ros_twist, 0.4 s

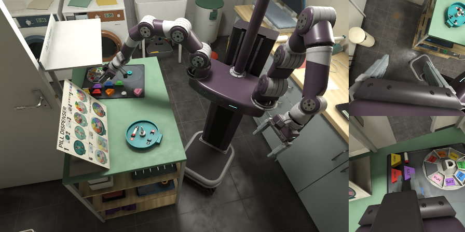R 294 -730 86, 46 -54 -71, -76 -65 0, 21. L 349 258 308, 33 -28 -90, -64 -77 1, 94. Base. Camera 912 164 1009, -54 -30 -79, -54 84 4

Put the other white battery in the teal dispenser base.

right_twist: {linear: {x: 0.076, y: -0.091, z: -0.031}, angular: {x: -0.01, y: -0.01, z: 0.00}}
right_gripper: {position: 0.021}
left_twist: {linear: {x: 0.001, y: 0.000, z: 0.000}, angular: {x: 0.00, y: 0.00, z: 0.00}}
left_gripper: {position: 0.094}
cmd_vel: {linear: {x: 0.000, y: 0.000}, angular: {z: 0.000}}
